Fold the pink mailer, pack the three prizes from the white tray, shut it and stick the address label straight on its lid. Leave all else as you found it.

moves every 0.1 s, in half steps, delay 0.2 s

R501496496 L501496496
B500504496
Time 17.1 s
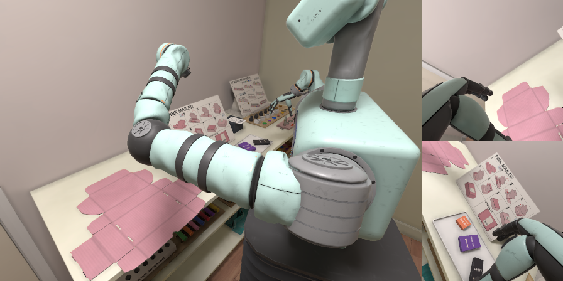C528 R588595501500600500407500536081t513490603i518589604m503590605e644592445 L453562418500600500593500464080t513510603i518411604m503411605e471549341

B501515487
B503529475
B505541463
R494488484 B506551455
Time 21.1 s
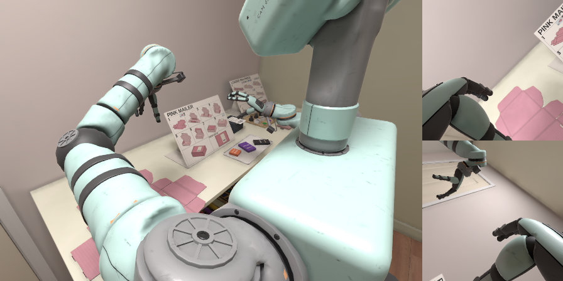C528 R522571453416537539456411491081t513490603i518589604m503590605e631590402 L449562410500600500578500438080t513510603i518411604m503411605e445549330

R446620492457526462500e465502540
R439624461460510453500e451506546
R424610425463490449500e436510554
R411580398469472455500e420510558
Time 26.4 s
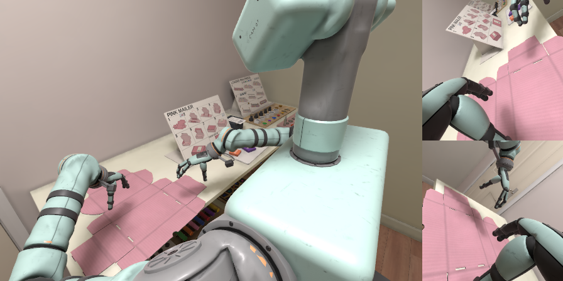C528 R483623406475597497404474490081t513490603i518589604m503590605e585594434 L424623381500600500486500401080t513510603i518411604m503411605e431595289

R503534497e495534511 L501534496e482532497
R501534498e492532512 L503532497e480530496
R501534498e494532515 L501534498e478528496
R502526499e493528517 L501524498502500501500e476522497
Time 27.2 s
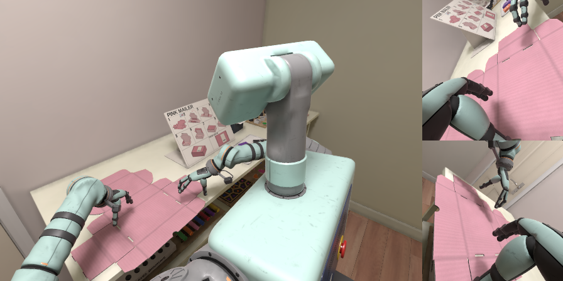C528 R482640406475597497404474490081t513490603i518589604m503590605e584607440 L424639381500600500485500401080t513510603i518411604m503411605e422607286

hold
R500502494499498502500 L501504502m500501500
R500510473498494508500t500506501i500494501m500494500 L512520516t500494501i500506501m500506500
R503518447497488516500t500511501i500489501m500488500 L523534528t500489501i500511501m500512500
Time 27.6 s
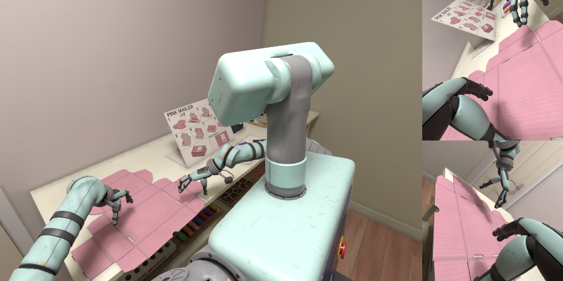C528 R483639406474597497404474489081t513490603i518589604m503590605e584606440 L424639381500600500485500401080t513510603i518411604m503411605e422606286

R506526425495482524500t500512501i500488501m500488500 L528540531499500502500t500488501i500512501m500512500
R505534412493480529500t500512500i500489500m500488500 L527536527t500488500i500511500m500512500
R501540419494484527500t500511500i500489500m500488500 L516520515t500489500i500511500m500512500
R497542434496492522500t500512500i500490500m500488500 L505506504t500489500i500510500m500512500
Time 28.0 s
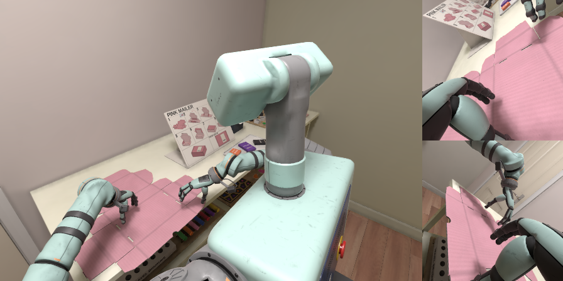C528 R483643396464593492409463482067t513500605i518578606m503579605e586616435 L428646386500600499485500401066t513500605i518422606m504421605e424610291

R490542457498500514500t500511500i500489500m500489500 Lt500489500i500510500m500511500
R488540478498506508500t500510499i500495499m500497499 Lt500490499i500505499m500503499
R493524489499506504500t500499500i500498500m500499500 Lt500501500i500502500m500501500
Rt500501500i500498500m500498500 Lt500498500i500502500m500502500
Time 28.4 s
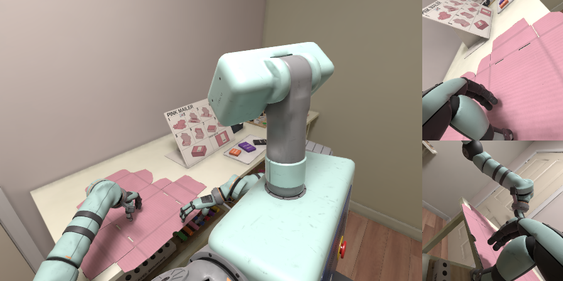C528 R481652382450586487417448478039t513513605i518565606m504565605e590631422 L430649389500600499485499401039t513487605i518435606m504436605e425612294

Rt501511498i500491499m500495499 Lt501489498i500508499m500505499
Rt500501500i500498500m500498500 Lt500499500i500502500m500502500
Rt500508499i500495499m500497500 Lt500492499i500505499m500503500
Rt499496501i500503501m500501501 Lt499504501i500497501m500499501
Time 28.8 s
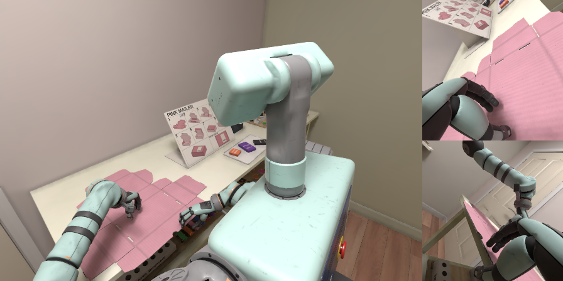C528 R480656381448585488418447480030t513518604i518560605m504562605e590635418 L430649389500600500485500401029t513481604i518440605m504439605e425612294

R500498500i500503500
Rm500501500 Li500497500
Rt500498500 Lt500502500
hold
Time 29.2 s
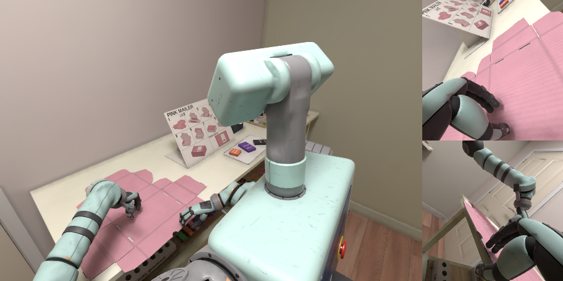C528 R480656381448585488418447480029t512519605i518560605m504561605e590635418 L430649389500600500485500401029t512481605i518439606m504439605e425612294

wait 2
L502514499
R498498499500502500500 L502530499
R483496501500508500500 L501532498
R466494502500516500500 L501524498
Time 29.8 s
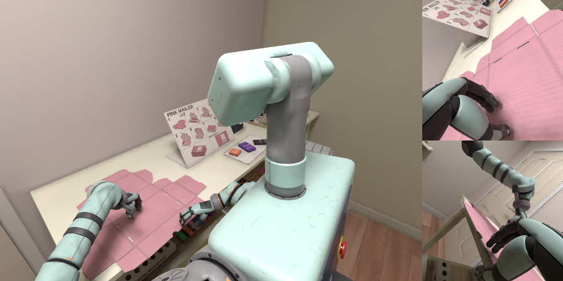C528 R480656381448585488418447480030t512518604i518561605m504561605e590635418 L430651389500600500485500401030t512482604i518439605m504439605e426613294

R460486501499522496500 L501514496
R464478502497528491500
R472460510492538483500
R476446518488544478500 Lm500499500
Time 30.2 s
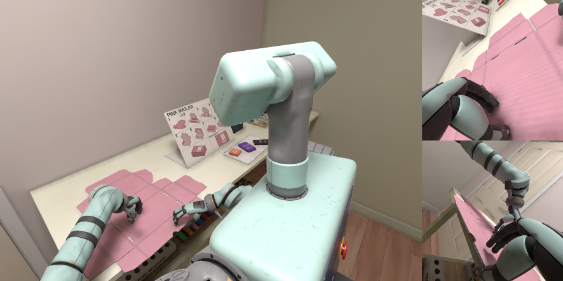C528 R474655381449585493415448489031t512518604i518561605m504561605e585641411 L430654389499600500485500401030t512482604i518439605m503439605e427615294

R471446527485546475500t499507499 Li500500501
R465452533482546476500t499510499 Lt501500501
R457462539482544478500t499513499e390504469 Li501500501
R454476543482540482500t499514499e402484506
